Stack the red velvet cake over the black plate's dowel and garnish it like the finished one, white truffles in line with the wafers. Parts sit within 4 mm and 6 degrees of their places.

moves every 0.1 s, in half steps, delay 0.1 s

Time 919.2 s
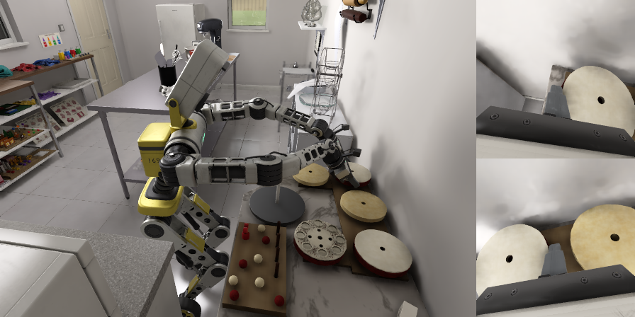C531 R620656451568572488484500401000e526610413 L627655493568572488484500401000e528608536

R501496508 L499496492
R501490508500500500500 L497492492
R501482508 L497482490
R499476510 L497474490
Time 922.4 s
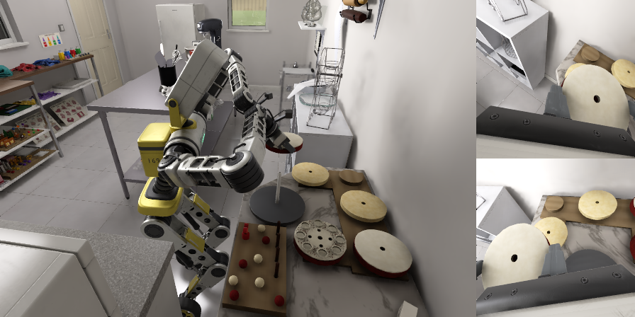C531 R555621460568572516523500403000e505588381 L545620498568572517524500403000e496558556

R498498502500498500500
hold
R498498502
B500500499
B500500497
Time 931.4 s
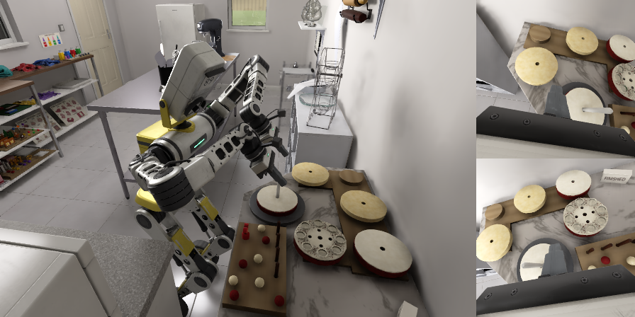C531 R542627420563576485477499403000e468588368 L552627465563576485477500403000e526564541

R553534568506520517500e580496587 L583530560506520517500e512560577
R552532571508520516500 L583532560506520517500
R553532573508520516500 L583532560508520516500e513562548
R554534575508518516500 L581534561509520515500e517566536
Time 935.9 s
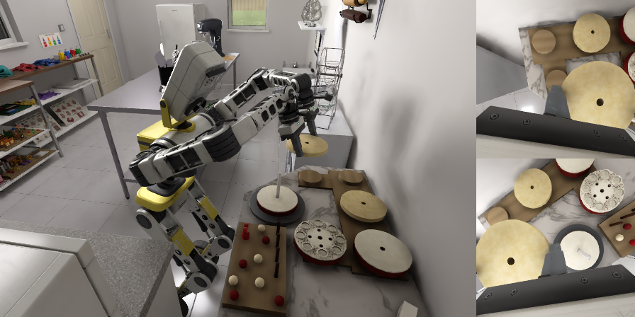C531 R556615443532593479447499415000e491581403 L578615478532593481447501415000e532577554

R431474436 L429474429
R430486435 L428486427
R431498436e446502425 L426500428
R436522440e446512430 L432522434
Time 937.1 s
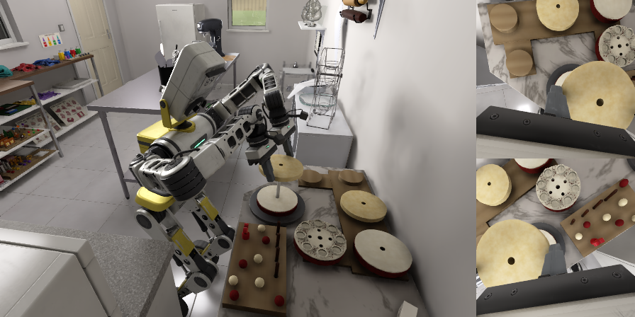C531 R529623417531593479447499415000e471586371 L551623452532593481447501415000e532570535

R499514503 L497514495
R499518503 L495518496
R499518503 L496518498e499498498
R501524502 L498524497
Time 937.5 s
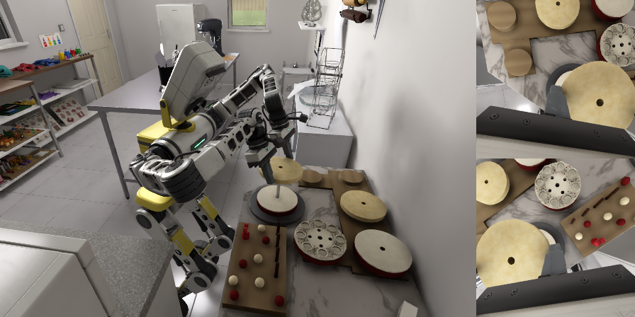C531 R529626417531593479447499415000e471588370 L551626452532593481447501415000e533570535

R502534503 L496534498
R502550503 L498550497
R499562503 L498562497
R499566503 L498566497
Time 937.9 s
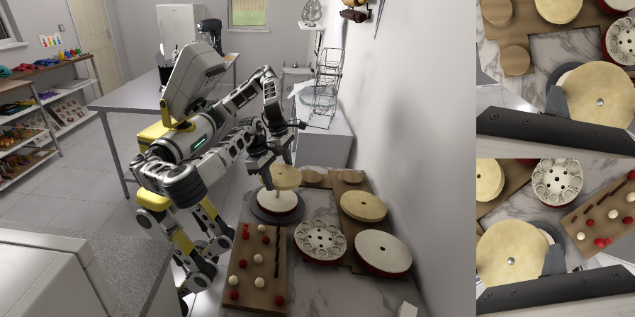C531 R529636417531593479447499415000e472593369 L551635452532593481447501415000e535573534

R501566502e504522495 L496568498
R501562502e505522497 L496564498
R499556503 L496554498
R499538503 L498538497
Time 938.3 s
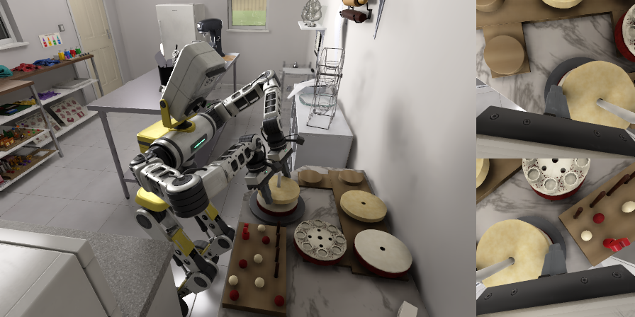C531 R529648417531593479447499415000e473597368 L551648452532593481447501415000e538577532

R501520502 L498522497
R502506503
hold
hold
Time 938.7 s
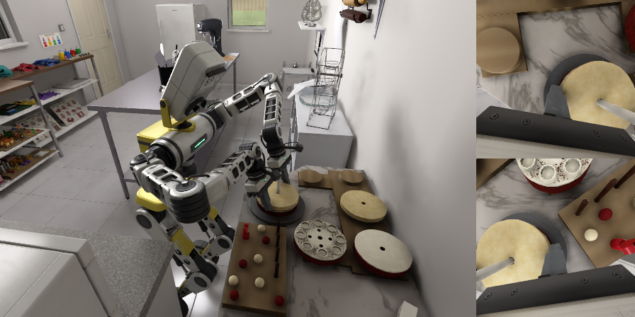C531 R529654417531593479447499415000e474600367 L551654452532593481447501415000e539579530

R499498498 L501498502
R496496493 L504498507
R494496490 L507496512
R493490488 L510490513
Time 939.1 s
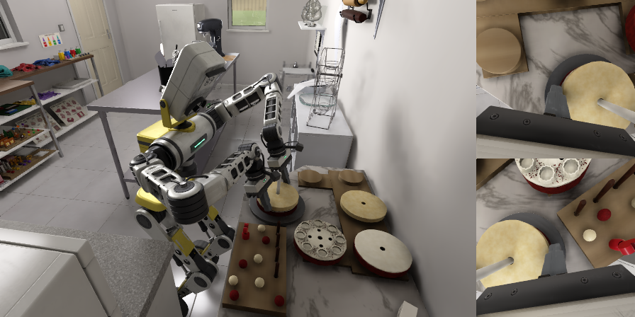C531 R528654416532593480447500415000e472600366 L552654453532593480447500415000e539579532

R503462489 L514462503
R522436489499500498500 L524436493499500498500e485478507
R552438478495498491500 L548438478495498491500
R580456466491496485500 L574456467491496485500
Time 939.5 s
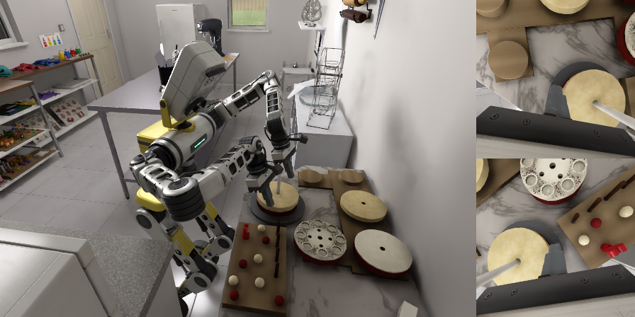C531 R533643413534591479447500415000e471596367 L558643452534591479447500415000e537576534

R597476455490496483500 L590478460490494483500
R602490452490496483500e518500515 L594490458490494483500
R603498454489494481500 L595496457489494481500
R603496454489494481500 L596498458490496480500e510516459
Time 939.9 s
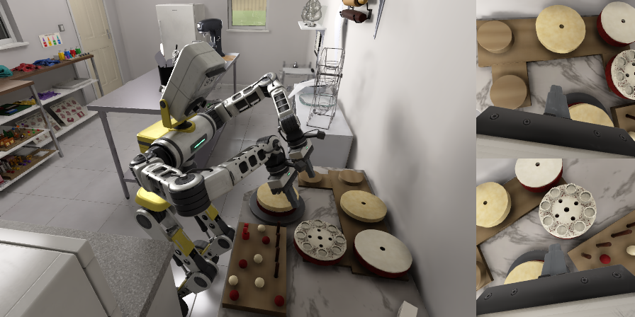C531 R555640403546584473450500413000e475596370 L577640443546585474451500413000e539579527

R603498454489494481500 L596498458490496480500e509518457
R603498454490494480500 L595496457489494481500e510524454
R603500454490494480500 L595498457489494481500e510530452
R603498454490494480500 L595498457490496480500e507532446
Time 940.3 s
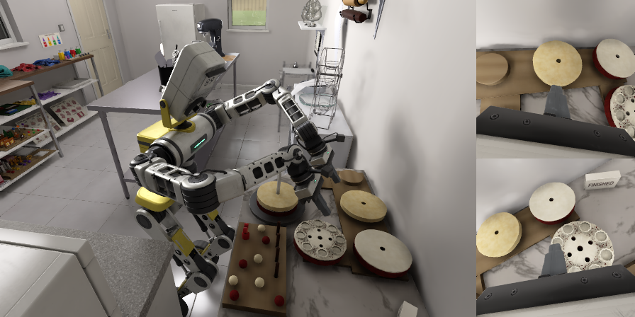C531 R577639393558575469454500411000e482600375 L598639434558576470454500411000e542584517

R604498456490496480500 L596496458490496480500
R604498456490496480500 L596496458490496480500
R602498457490494480500 L594498458490494480500
R598502457490494480500 L589502458492494479500
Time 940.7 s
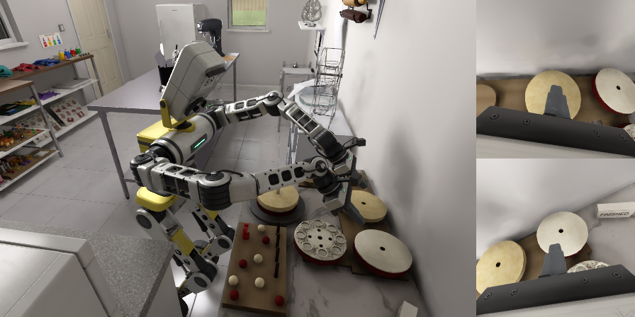C531 R599638383569565467457499410000e491605385 L618638425569565468458500409000e542594504

R578518467492496484500 L571518467492496484500
R555536476496496489500 L551534476494498490500
R530528489 L528528488
R511512496 L509512492
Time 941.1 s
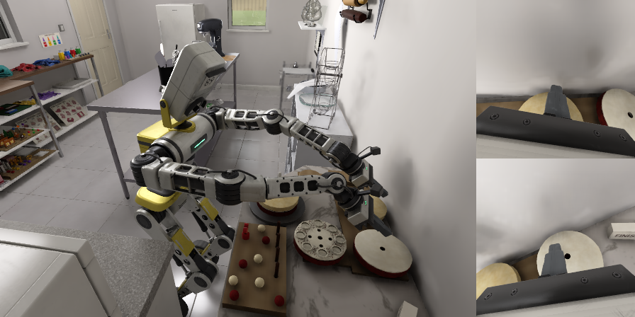C531 R611643377574558467459500409000e498613397 L630643420574558467460500409000e540607491

L501500497
hold
R500502500
hold
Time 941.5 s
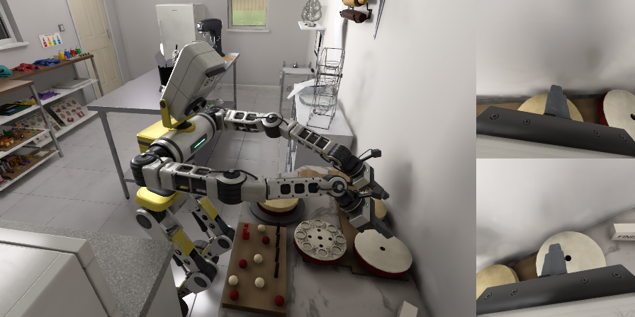C531 R611643378575558467459500409000e498613397 L630644420575558467459500409000e540608490

R501500502 L501500502 B500500495
L501500502 B500500482
R499500498 L499500498 B500500465
B500500455
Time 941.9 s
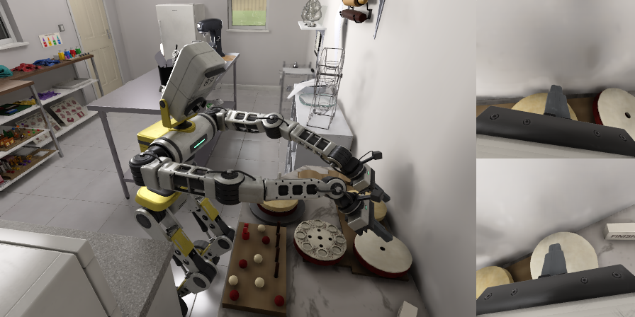C531 R608643372573558464456499410000e497613397 L628644413573558464456500410000e540608488

R498500497 L498500497 B500500456
B500500469
hold
R504500505 L503500503
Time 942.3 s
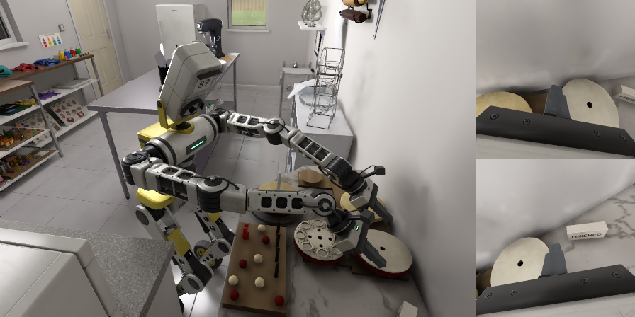C531 R594643353569558456447500416000e485613389 L619644392569558456447500415000e540608476

hold
hold
hold
R502522499 L502522499
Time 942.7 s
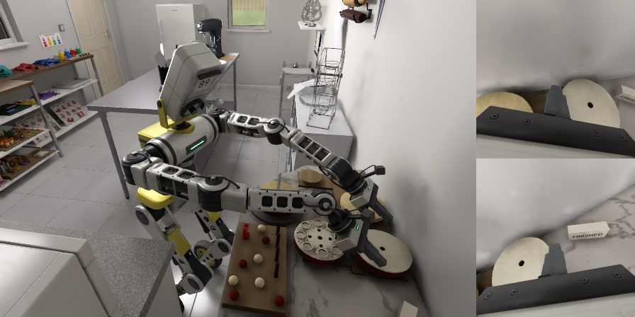C531 R595643355569558456447500415000e486613390 L620644393569558456447500415000e540608476

R504544499 L503544497
R504552499 L503552497
R503542500 L500542497
R501526504 L496526495
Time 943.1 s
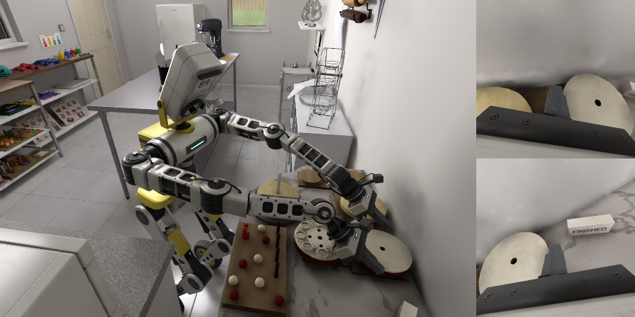C531 R596652354569558456447500415000e487617392 L620652393569558456447500415000e539612475

R505512509 L494512492
R506504511 L495502491
R505500509 L495500491
R504496505 L495496494
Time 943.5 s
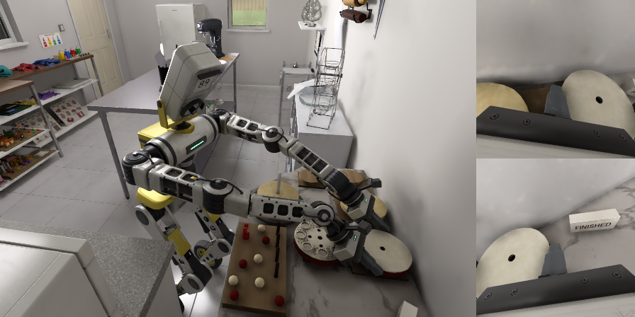C531 R597654356569558456447499415000e488619395 L619654392569557457447500415000e538615472

R504490507 L494492492
R505482509 L495484494
R505476509 L494476492
R506470511 L494470492
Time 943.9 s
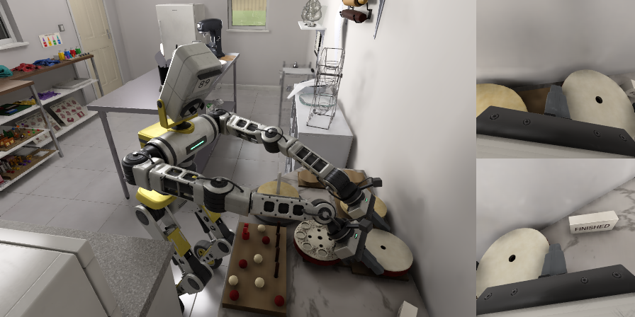C531 R597652356568558456446499416000e488618395 L619652391570558457447500415000e537614472

R506468511 L494468492
R503470510 L494472492
R505476512 L494478492
R505486509 L494486492
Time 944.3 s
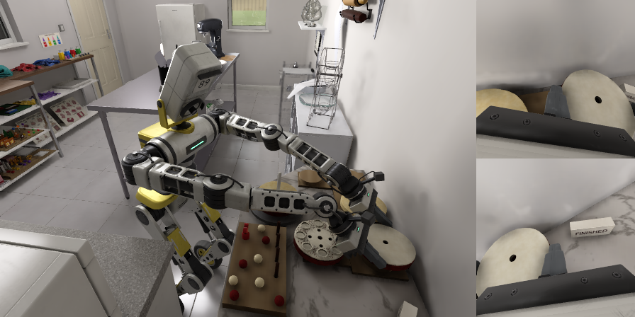C531 R597646356568558455446499416000e489615396 L619647391570558457448500415000e537611472

R505492509
hold
hold
R490484516 L482484500
R475472526 L466472509
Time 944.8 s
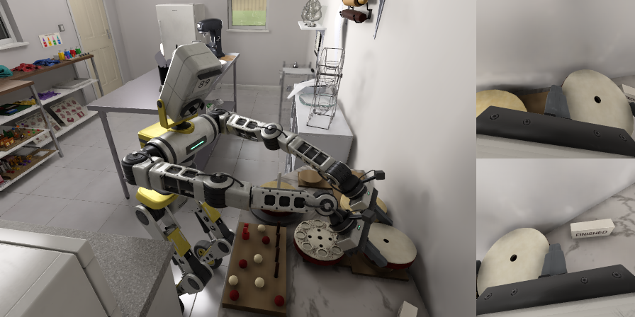C531 R597646356569558456446499416000e489615396 L619646391570558457448500415000e537611472

R464466532500500497500 L459466516499504498500
R455460540e456456440 L449462523500506500500
R441450548502502499500e449448444 L436450532
R428438554 L424438539498506501500
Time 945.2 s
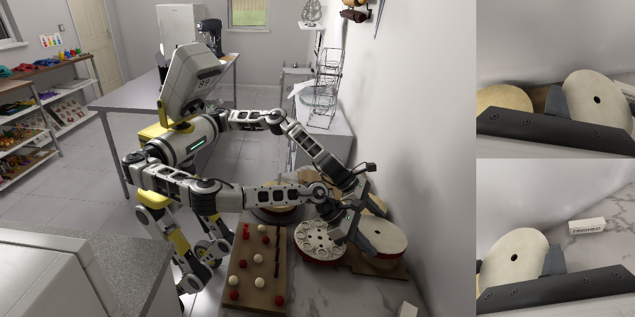C531 R590640361568557455445499416000e480608382 L612640395569557457446501416000e543598483

R425436556502502499500 L420436542498506501500
R425438556502502499500 L420440542498506501500e490430567
R422440556502502499500 L419442543498506501500e485436564
R419448559502502499500 L416450546498506501500e485444564
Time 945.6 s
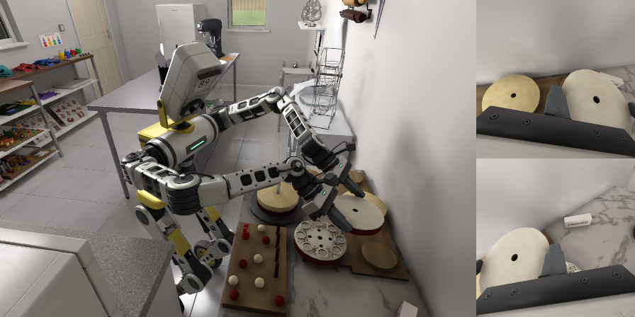C531 R572626373567557453443500418000e467597371 L594626406568557454444501417000e542579502

R414460560500504500500 L413460548498506501500e485454564
R411474562501504502500 L411476549500508503500e485462561
R410486563503504500500 L410486551
R407492563502502499500 L408492552500506500500
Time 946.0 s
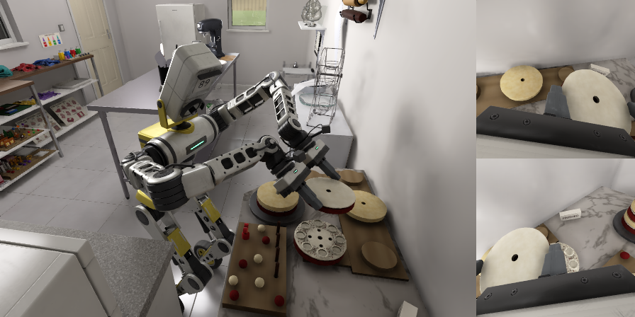C531 R553619385565558450440499420000e460591368 L577619416566558452441500419000e539570515

R407498563500502500500 L405498552500508500500
R407500563500504500500 L408500552498508501500e481478546
R409500562502504499500 L408500552498506501500e479478543
R415500557502504499500e495474509 L414500547500506500500e481482536
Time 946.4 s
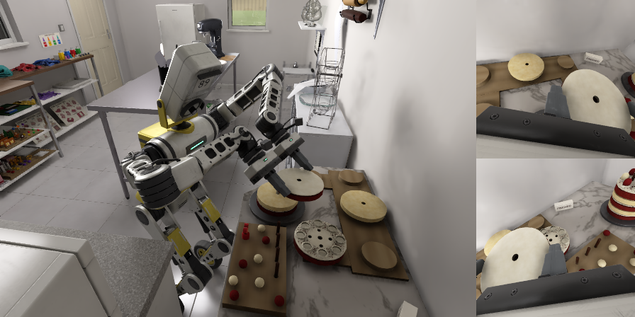C531 R536619396564557448437499422000e457588368 L560619427565557450438500421000e537567523

R427500550e497468515 L425500541500506500500e483486530
R453498534500502500500e497470515 L450500528e488490520
R480498516 L476500512
hold
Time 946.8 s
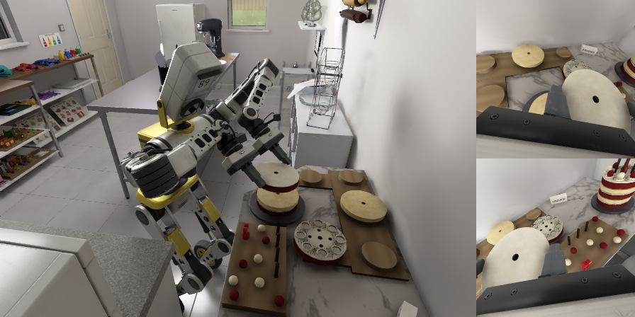C531 R520619406562557447435499424000e456582370 L545619436563557448436501423000e533564529

hold
hold
B500500504
B500500517
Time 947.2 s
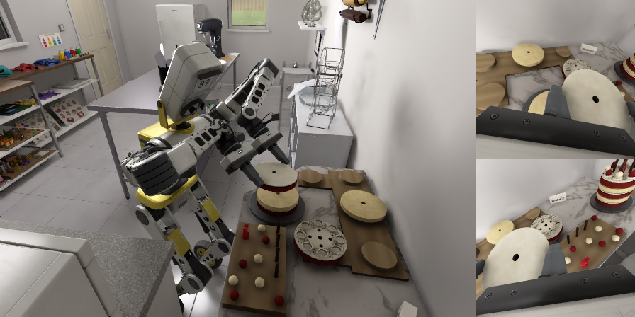C531 R520619406562558447435499424000e456582371 L545619436563557448436501423000e533564529

B500500534
B500500545
L498498501 B500500544
B500500531
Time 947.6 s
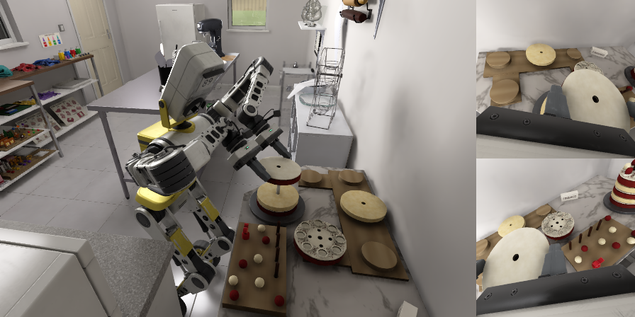C531 R527619415567558453443499418000e465582372 L549619447568557455444500417000e529564536

hold
L498498497
hold
hold
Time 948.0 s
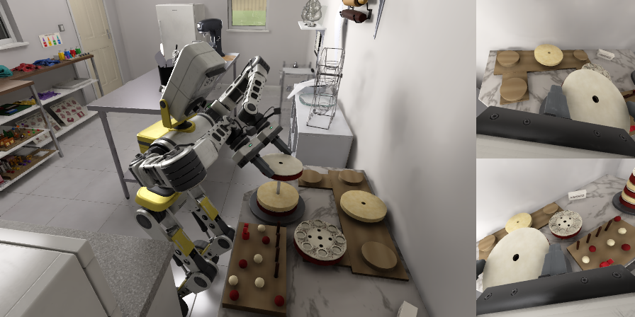C531 R530619418569558456446499416000e471582374 L550619451570557457447500415000e525564541

hold
R501508502500500500500 L501508502500500500500
R499518503e500494504 L499518503
R499522503e499490505 L499522503
R498520501e499492505 L498522501
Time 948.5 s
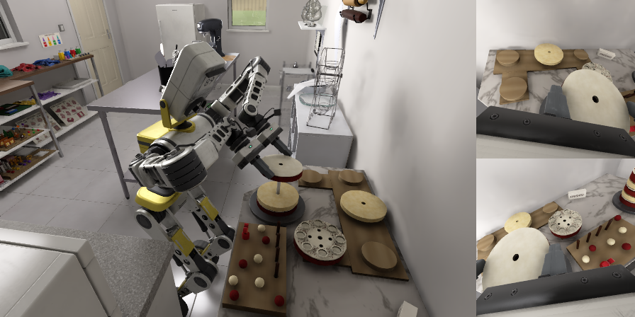C531 R530621419569558456446499416000e471581374 L551621451570558457448501415000e526564541

R500530500e505502501 L499528498
R501544502 L500542500
R501558502 L500558500
R500568500 L500568500e526526470
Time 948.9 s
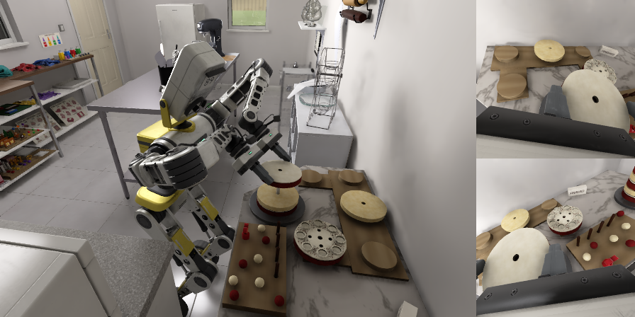C531 R530628419569558456446499416000e473582375 L550628451570558457448500415000e529566538

R500570500 L500570500e525528468
R498562501 L498564501e526528470
R499542503 L498544501
R499524503 L498524501
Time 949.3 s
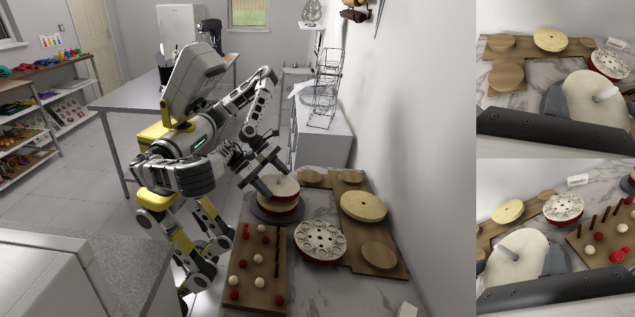C531 R530642418569558456446499416000e478589375 L551642451570557457447500415000e535572532

R501510502
R501502502 L499504498
hold
hold
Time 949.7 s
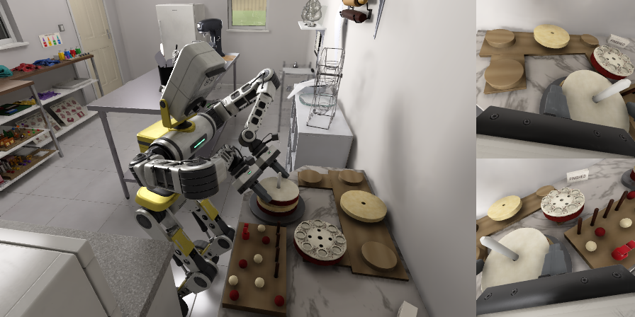C531 R530646419569557456446499416000e479591376 L550645451570557457448500415000e536574530

R498498497 L502502503
R494500490 L506502510
R490498483 L510500517
R489490481 L511490519
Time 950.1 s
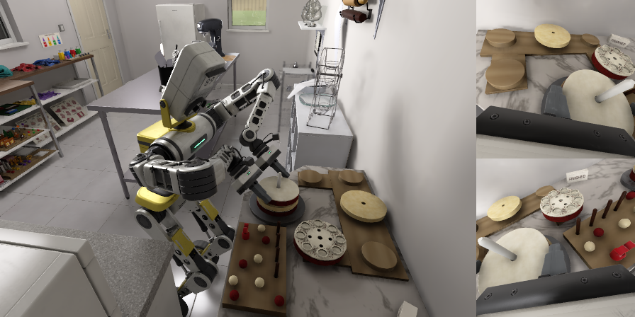C531 R528645417569558456447499415000e477591374 L552646453570558457447500415000e536575533

R493462488 L507462512e480480533
R501434495 L507434503e466464537
R521422496 L521420496e465466538
R545428496 L542428493e474480534
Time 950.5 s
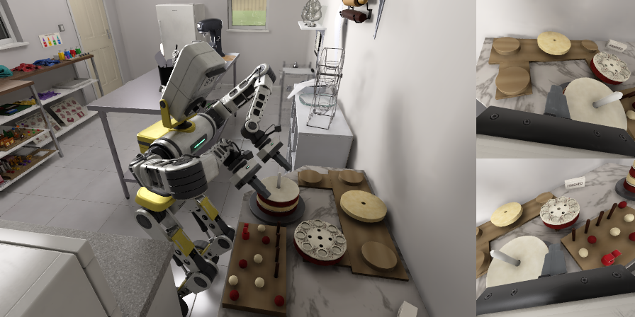C531 R528636415569557456447499415000e473587372 L553636455570557457447500415000e533571539

R570460492501500502500 L569460491501500502500e495500522
R589496488502500503500 L589496488502500503500e522530510
R598522485 L599520486e538550500
R599528486501500502500 L599528489501500502500e534544494
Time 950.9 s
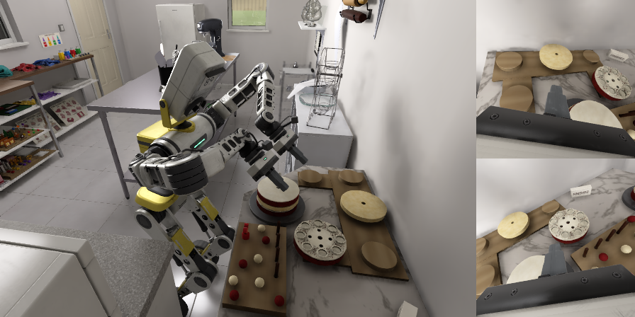C531 R547630412568559456446499416000e475586374 L572630452569559458447500415000e534574543

R598530487 L596526489e532544490
R598530487501498502500 L595526487501500502500e533548485
R598532487 L598530487e527542479
R598530487501500502500 L598528487501500502500e522532470
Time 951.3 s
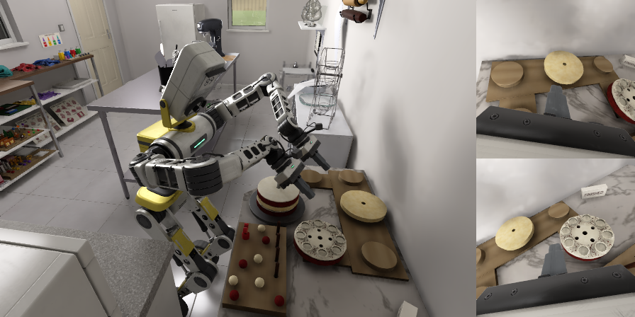C531 R565635410567561457446499416000e481590378 L590635450568561458448500415000e539581541

R598528487 L595528487e519528463
R598530487 L595528487501500502500
R597532486503498501500 L595528487
R595530487 L595526487501500502500
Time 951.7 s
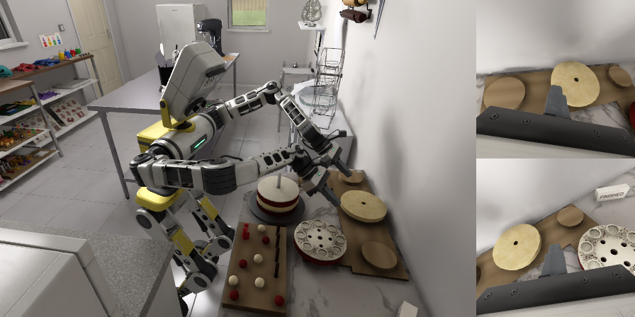C531 R586641407566562457446499416000e490597388 L611641447567562459448500415000e543588534

R583526490501500502500 L583524487
R567522495 L566518490
R538512498 L535510493500500500500
hold
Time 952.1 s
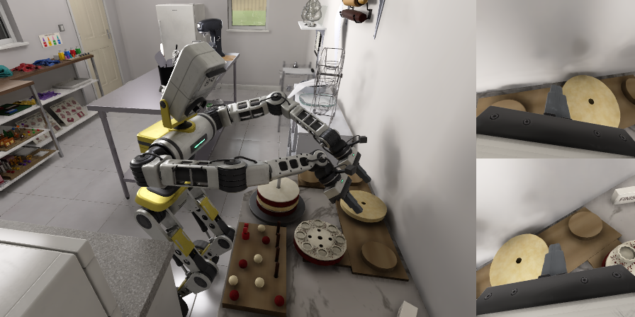C531 R603646405565563458446499416000e499607403 L628646445566563459448500415000e547598522

L499498498
hold
R501504502 L500504500
R502522499 L501520497
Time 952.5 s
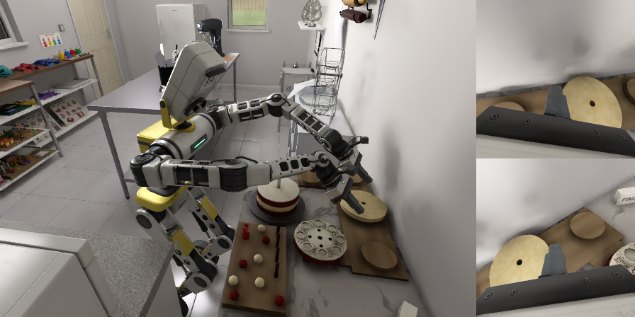C531 R603646405565563458446499416000e499607403 L628646445566563459448500415000e547598522

R502540499 L501538495
R502546499 L501546495
R501540502 L498542497e503512489
R503526505500498500500 L495526496
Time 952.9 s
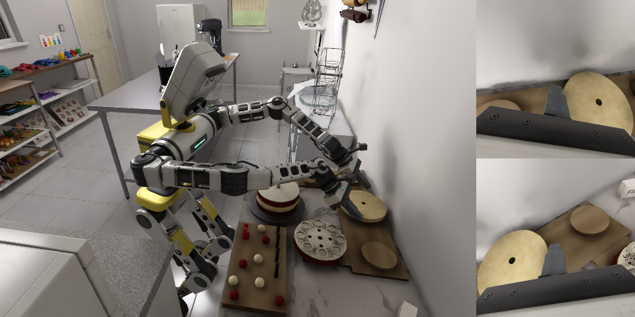C531 R603655405565563458446499416000e500612403 L628655444566563459448500415000e548601520

R505512509 L495512491
R505504509 L494504490
R505500509 L495500491
R504496507 L497494495
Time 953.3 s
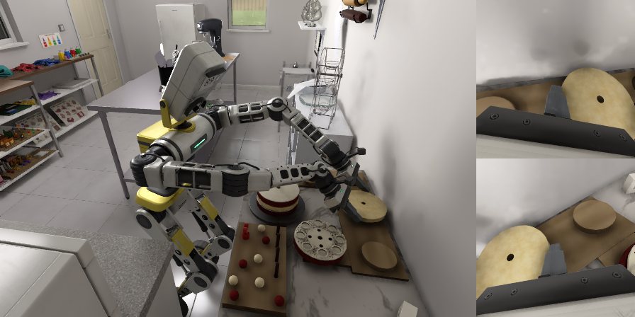C531 R604657406565563458447499415000e501613406 L627657442566563460448500415000e548602519

R501490506 L497490495
R500482504 L497482495
R502474503 L497474495
R502470503 L497470495
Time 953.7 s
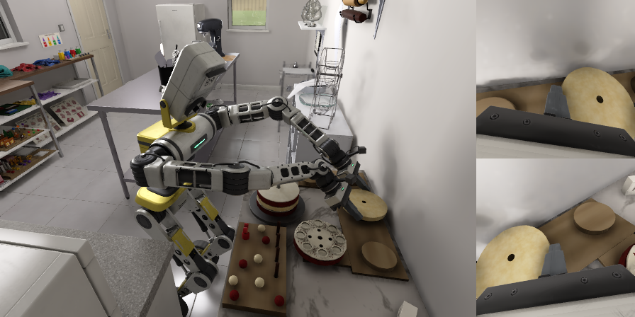C531 R604655406565563458447499415000e501613406 L627654442566563460448501415000e547601519

R500468504 L498468497
R500472504 L498470497
R499476503e500484500 L498476497
R501486502e498486501 L498486497
